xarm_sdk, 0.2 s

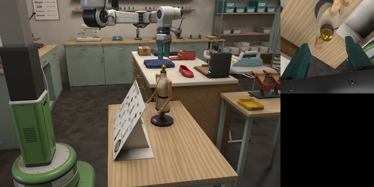R 693 -73 415, 0 0 -100, -66 -75 0, 64. Base. Camera 388 -1273 654, 13 93 -35, 99 -14 -1
arm.set_servo_cartesian([693.1, -72.7, 415.5, -179.9, -0.1, -41.6])
arm.set_gripper_position(580)
base.move(0.0, 0.0, 0.0)

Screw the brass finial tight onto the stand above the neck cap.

arm.set_servo_cartesian([694.0, -73.1, 423.5, -180.0, -0.1, -41.6])
arm.set_gripper_position(846)
base.move(0.0, -0.1, 0.0)
